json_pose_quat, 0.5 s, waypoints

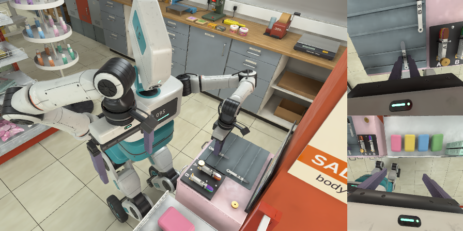R 336 -285 307, 0 0 -100, 0 -100 0, 128. L 369 157 19, 0 0 -100, 16 -99 0, 20. Base. Camera 645 -452 785, -51 54 -67, 69 72 6
{"right": {"position": [0.336, -0.285, 0.307], "rotation": [0.000, -1.000, 0.000, 0.000], "gripper": 0.128}, "left": {"position": [0.369, 0.157, 0.019], "rotation": [0.002, -0.997, -0.079, 0.000], "gripper": 0.020}, "base": [0.000, 0.000, 0.000]}

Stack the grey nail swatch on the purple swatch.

{"left": {"position": [0.369, 0.157, 0.025], "gripper": 0.000}}
